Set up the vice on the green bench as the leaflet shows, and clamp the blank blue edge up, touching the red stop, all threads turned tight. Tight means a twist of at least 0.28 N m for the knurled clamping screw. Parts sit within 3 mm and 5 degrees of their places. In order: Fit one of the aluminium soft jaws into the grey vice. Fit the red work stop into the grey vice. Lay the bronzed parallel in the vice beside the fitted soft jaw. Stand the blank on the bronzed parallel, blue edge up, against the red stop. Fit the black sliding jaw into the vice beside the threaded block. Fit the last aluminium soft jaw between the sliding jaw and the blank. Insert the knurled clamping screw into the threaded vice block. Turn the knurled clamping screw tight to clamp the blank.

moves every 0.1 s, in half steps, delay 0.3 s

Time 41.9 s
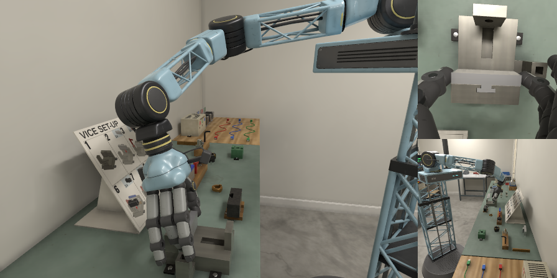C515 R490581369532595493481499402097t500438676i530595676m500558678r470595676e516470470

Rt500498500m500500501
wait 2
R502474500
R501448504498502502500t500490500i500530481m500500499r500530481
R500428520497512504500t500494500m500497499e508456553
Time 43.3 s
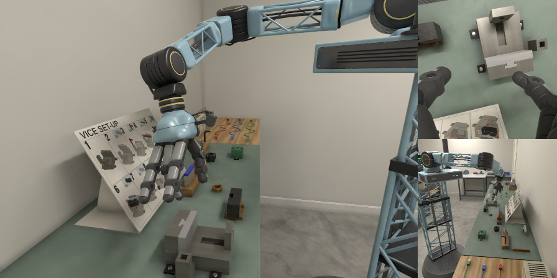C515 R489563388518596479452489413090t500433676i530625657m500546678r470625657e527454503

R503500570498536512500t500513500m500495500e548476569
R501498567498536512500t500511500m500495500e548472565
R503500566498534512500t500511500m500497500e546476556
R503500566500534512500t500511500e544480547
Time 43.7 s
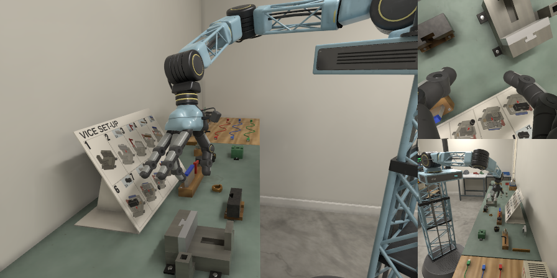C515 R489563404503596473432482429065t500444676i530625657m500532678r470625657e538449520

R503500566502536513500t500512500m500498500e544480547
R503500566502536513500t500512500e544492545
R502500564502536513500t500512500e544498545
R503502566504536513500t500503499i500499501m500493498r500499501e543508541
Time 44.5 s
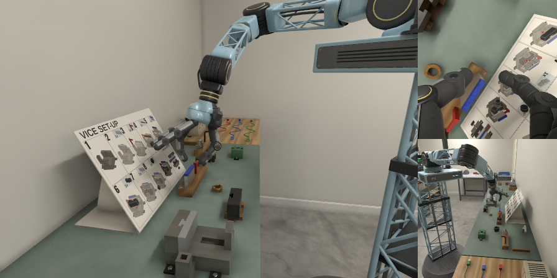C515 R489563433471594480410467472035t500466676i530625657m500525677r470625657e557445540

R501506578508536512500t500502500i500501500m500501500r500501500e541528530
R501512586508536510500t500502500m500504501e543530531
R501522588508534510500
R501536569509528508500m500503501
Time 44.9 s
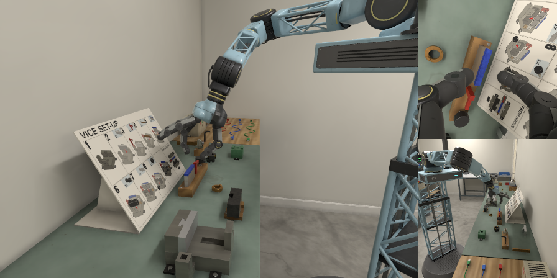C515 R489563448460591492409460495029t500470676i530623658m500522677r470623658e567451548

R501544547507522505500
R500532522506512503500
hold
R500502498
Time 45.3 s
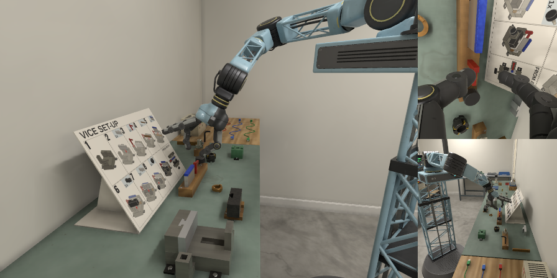C515 R489569465454589506412454514034t500470676i530625657m500527678r470625657e573459552

R500500498500500500500
R500504500
R498520498
R499538496498502500500
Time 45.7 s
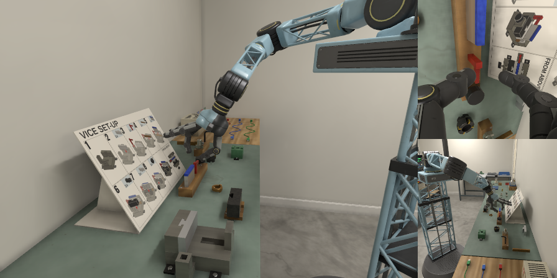C515 R489572467454588509413453516034t500470676i530625657m500527678r470625657e573461552

R499546496
R498544500
R500528500
hold
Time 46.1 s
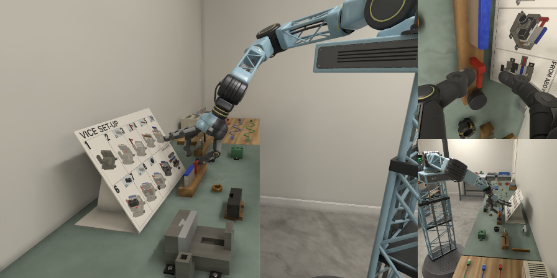C515 R489577466454588509413453518034t500470676i530625657m500527678r470625657e572466551

hold
hold
Rt500503500m500496500
R500502500t500505500m500495500
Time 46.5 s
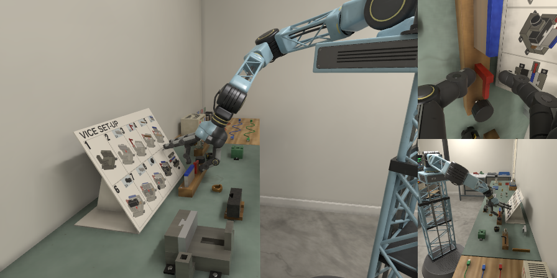C515 R489582466454588509414453518034t500470676i530625657m500527678r470625657e572469550

Rm500495500
Rt500505500m500495500
Rt500505500m500495500
Rt500505500m500495500
Rt500505500m500495500
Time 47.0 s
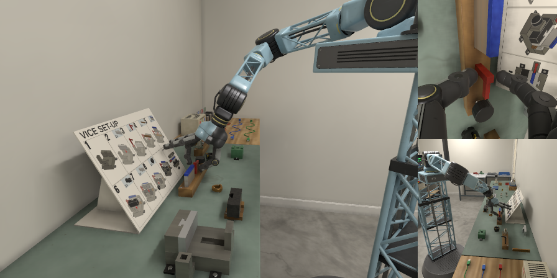C515 R488582466454588509414453518025t500474676i530625657m500523678r470625657e572469550

Rt500505500m500495500
Rt500505500m500495500
Rt500501500m500498499
Rt500505498i500498501m500491496r500498501
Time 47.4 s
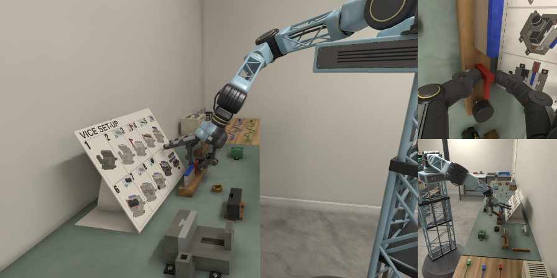C515 R488582466454588509414453518015t500480676i530625657m500517678r470625657e572469550

Rt500510495i500495505m500483492r500495505
Rt500514494i500492506m500479490r500492506
Ri500492506r500492506
R500498500i500492506m500480491r500492506
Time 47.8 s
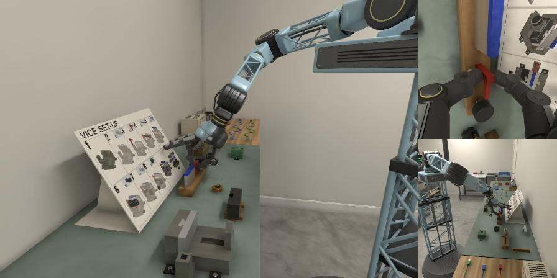C515 R489582466454588509413453518010t500481676i530622659m500515678r470622659e572469550

Rt500514495i500492505r500492505
R500492500i500492505r500492505
R500462500i500492505m500481492r500492505
R498426498i500492505r500492505e506456509
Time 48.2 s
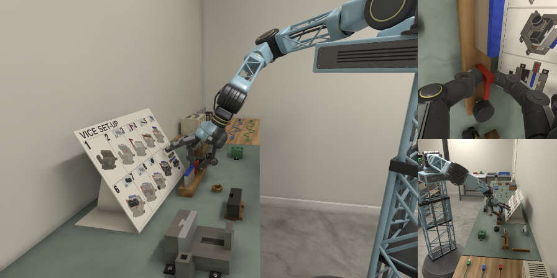C515 R489582466454588509413453518009t500482675i530613666m500514677r470613666e572469550

R498406489t500514494i500492505r500492505e497436504
R501404476502500498500i500492504m500482492r500492504
R500412449503500494500i500492504r500492504e458442475
R498428426504502493500
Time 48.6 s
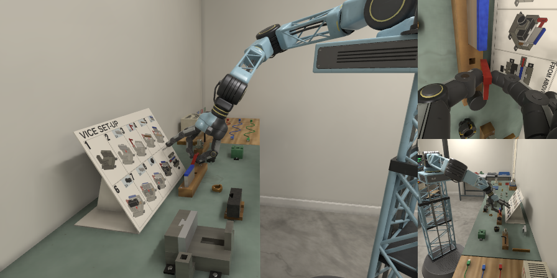C515 R489569465454588509414453518007t500483675i530603672m500512677r470603672e573460552

R498450408504500493500
R497468400503500494500
R498480396504500493500e415504424
R499488394504500493500e416510420
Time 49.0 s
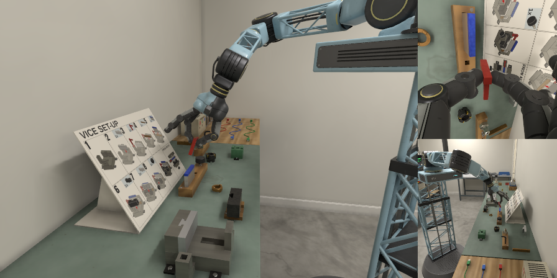C515 R489553449458590511411457517007t500483675i530596676m500512677r470596676e561450544

R499492392504500493500
R499494394504500493500
R500498394504500491500e428516408
R499494394504500493500e435516406
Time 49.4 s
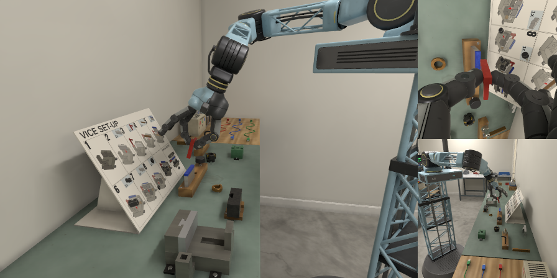C515 R488550429462592513410460516007t500483675i530596676m500512677r470596676e543451527

R499496394504500493500e440512403
R499496394504500493500
R500500394502500490500e451512397
R500500394502500492500e457518396
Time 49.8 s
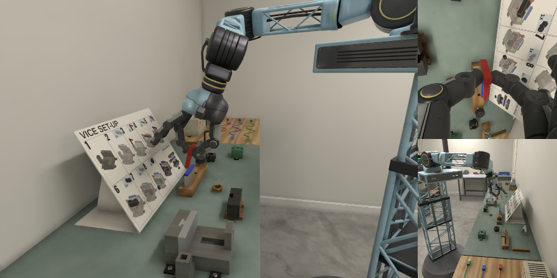C515 R488550406468593516407465515007t500483675i530596676m500512677r470596676e528454506

R500498396504500493500e462518393
R500498396504500493500e468514394
R499500394503500494500e473510391
R499504394501500494500e479514392
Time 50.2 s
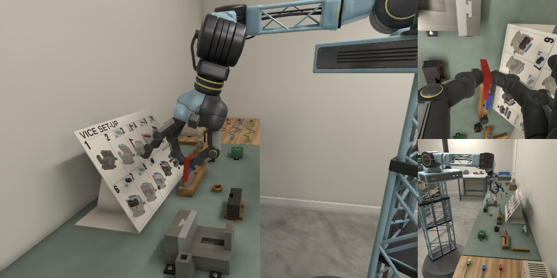C515 R488550381475595519405472515007t500483675i530596676m500512677r470595676e519457483

R500512396501498494500e484516395
R499520402501498494500e490524396
R501540413503500496500e496534405
R500556427500500498500e501540414
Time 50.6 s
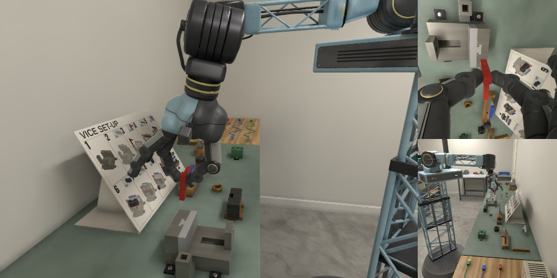C515 R488552361479596521404476514007t500483675i530596676m500512677r470595676e514459459

R501564455500500498500e504540448
R499554484
R500532498t500514494i500499500m500483493r500499500
hold
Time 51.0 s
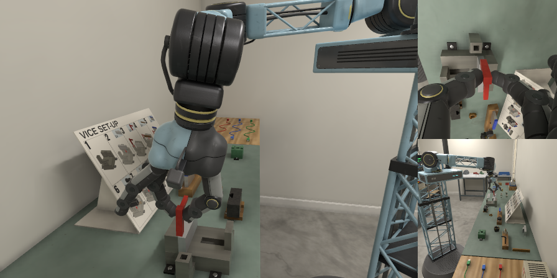C515 R488562345483596523403479514007t500483675i530595676m500512677r470595676e514467442

hold
R500500502
hold
hold
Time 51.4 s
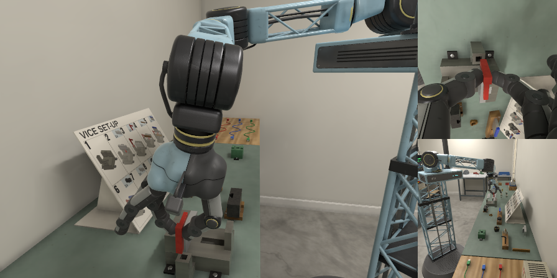C515 R488567345483596523403479514007t500483675i530594676m500513677r470594676e514469440

R500500500499500494500
R500502502500502490500
R497504504498504487500
R498504502499504485500
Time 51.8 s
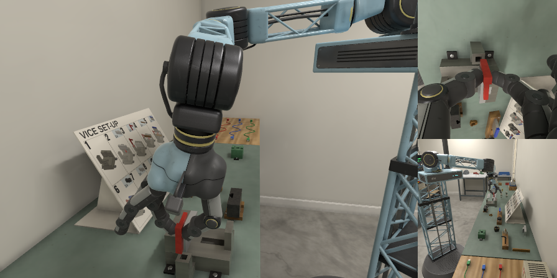C515 R488567345484596523403481514007t500483675i530594676m500513677r470594676e514470441

R498502502499502485500
R498502502500502488500
R498504502500502488500
R498504502500502490500
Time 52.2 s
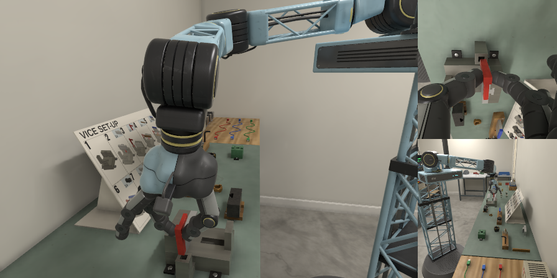C515 R488568345494597522402491516007t500483675i530594676m500513677r470594676e514471440

R500502502499502494500e502514500
hold
R502498500
R500498500500500500500
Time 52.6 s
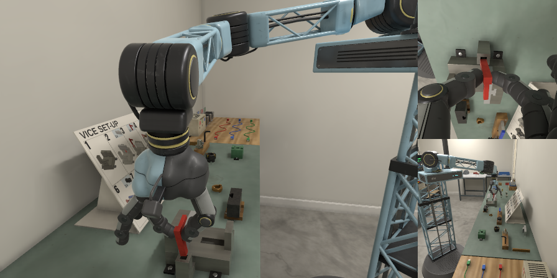C515 R487569346502597523402498518007t500483675i530594676m500513677r470594676e515474440

hold
R500502500
R500504498502500500500
R502506498
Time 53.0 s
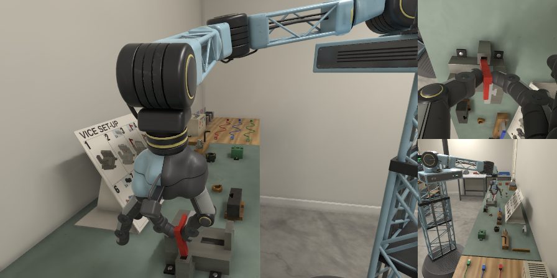C515 R487569346502597522402498518007t500483675i530594676m500513677r470594676e515474440

R500506498
R496504499
R493500496
R498500500495500507500
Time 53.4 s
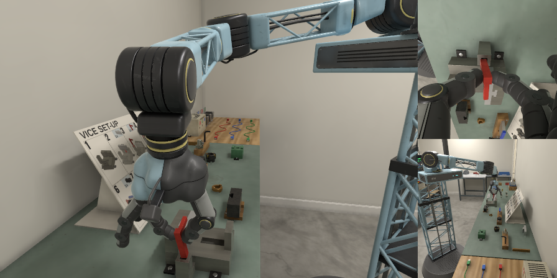C515 R487570345502597523402498518007t500483675i530594676m500513677r470594676e515474439

R505500507487498512500
R509498514483498515500e499502565
R509500514483498515500e502508564
R510504510485500513500
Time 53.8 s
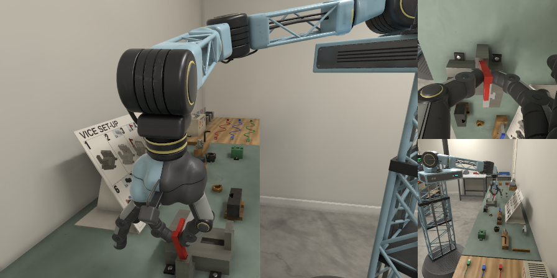C515 R487570345498598519402494518007t500483675i530594676m500513677r470594676e515474442

R509504508487500512500
R509506506492500509500
R505508505
R504510501
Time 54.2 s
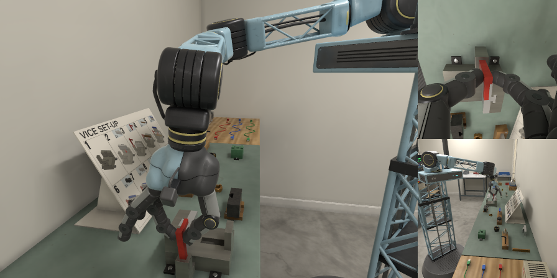C515 R489571347488599508403486518007t500483675i530594676m500513677r470594676e515475453

R502510500
R502510500
R500510500
R500510500
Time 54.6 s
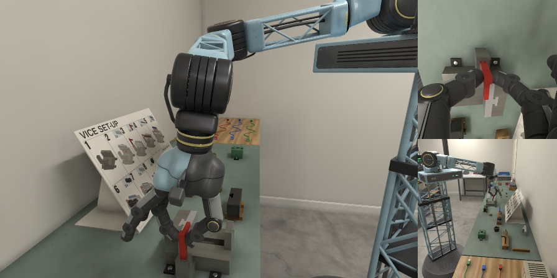C515 R489573348486599507403485518007t500483675i530594676m500513677r470594676e515476455

R500510500
R502510502e503514505
R502510500
R500508500
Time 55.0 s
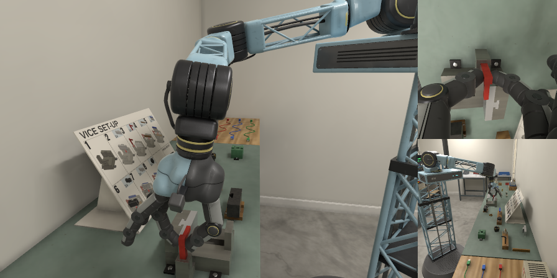C515 R489575348486599507403485518007t500483675i530594676m500513677r470594676e515477454

R500500500
hold
hold
hold
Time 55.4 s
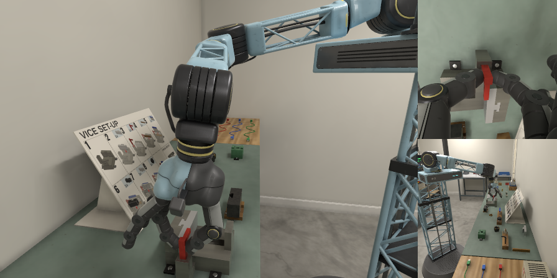C515 R489576348486599507403485518006t500484675i530594676m500513677r470594676e516478454

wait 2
Rt500510495m500487495
Rt500504499m500495499
R500502500t500499500m500501500
hold
Rt500499500
Rt500499500m500500499
Rt500497500i500502499m500503500r500502499
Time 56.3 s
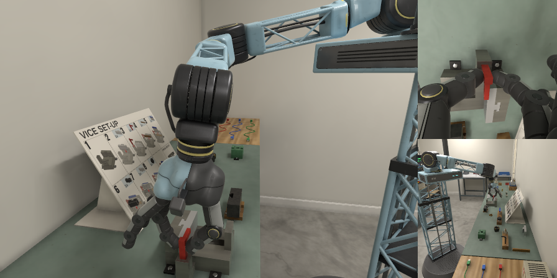C515 R489576348486599507403485518010t500482675i530594676m500515678r470594676e516478454

Rt500492500i500511495m500509500r500511495
Rt500490500i500517491r500517491
Rt500494500i500521488r500517490
R502496500t500498501i500518488m500502501r500516489
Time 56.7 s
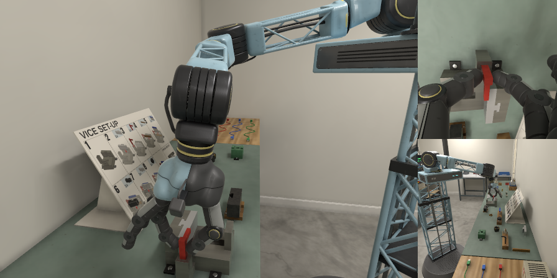C515 R489576348486599507403485518015t500479675i530597675m500518677r470597675e516478454

R502476500t500498501i500513490m500503501r500513490
R501454504i500507494r500510493
R504436523500496500500t500498500i500505496r500507495e497466534
R511428547498492498500e501464559
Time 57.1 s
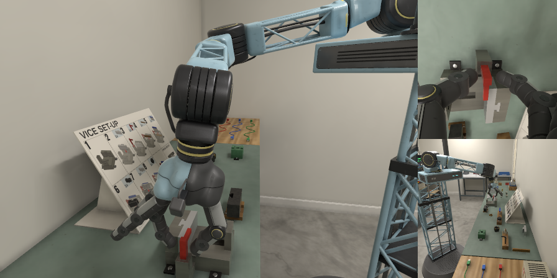C515 R489575348486599507403485518028t500473676i530620661m500524678r470617663e515477455

R516440576498488498500r500501499e507464587
R518458597500488498500e514466603
R520472608500486498500e522476606
R521482610500484498500r500502498e529480610
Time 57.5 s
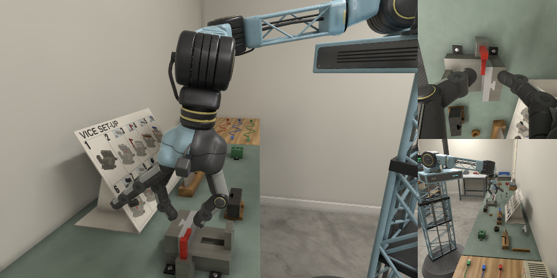C515 R491561357486599505402485513031t500471676i530624658m500526678r470624657e516469467

R519488612500484498500e536482609
R519492612501484496500e540480606
R516496613501482496500e547482605
R514498613500482498500e553480604
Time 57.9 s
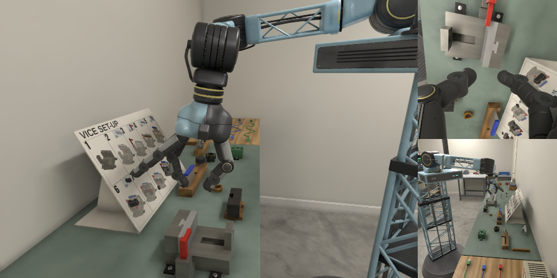C515 R495556380486599503401485502031t500471676i530625657m500526678r470622659e522464490

R514498613500482498500e559480603
R514498613500480498500e564480598
R513500611501480496500e566480590
R511500612501480496500e570476587
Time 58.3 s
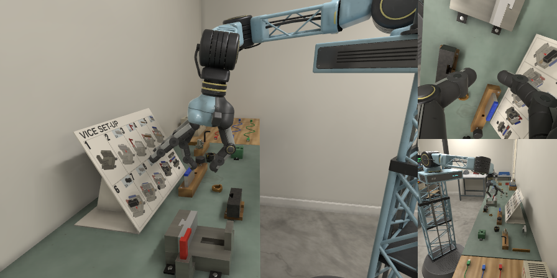C515 R498556404486599501402487488031t500471676i530625657m500526678r470622659e533460513

R509500612500478498500e575474584
R506500613500478498500e578474579
R504500613500478498500e579480573
R500500612500478498500e579476564
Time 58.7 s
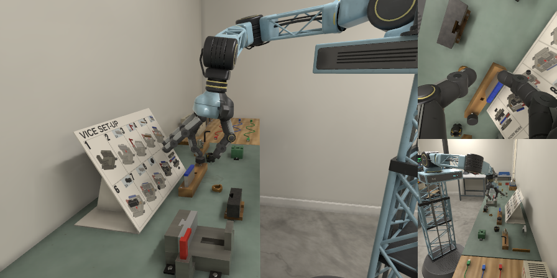C515 R501556428488599499405488473031t500471676i530625657m500526678r470622659e549455533

R496502611500476498500e575476555
R494500611500476498500e575476552
R492500611500476498500e574482547
R492504613500478498500e570484540
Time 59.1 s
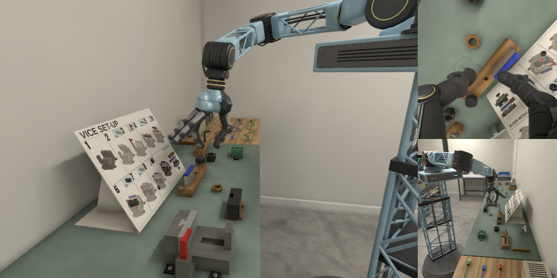C515 R501556452489599497411489456031t500471676i530625657m500526678r470622659e566450548

R486500611502478498500e561486532
R484504611502476498500e554488527
R483504609500476498500e547492521
R480504610500476498500e541496518
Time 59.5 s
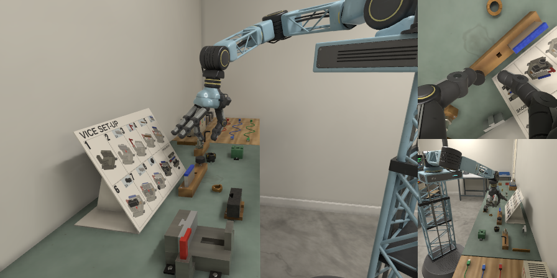C515 R499556476491600496420490441031t500471676i530625657m500526678r470622659e581447557

R478506610502476498500e536506515
R476506610502478498500e528502512
R475508607502478498500e521504508
R473506607502478500500e519508508
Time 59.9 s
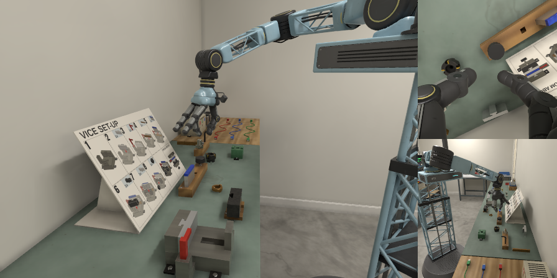C515 R494558503494600495433492426031t500471676i530625657m500526678r470622659e591446561

R473508607502478500500e509516504
R471508606502478498500e504518503
R471512606502480498500e496520499
R469512606502480500500e492520498
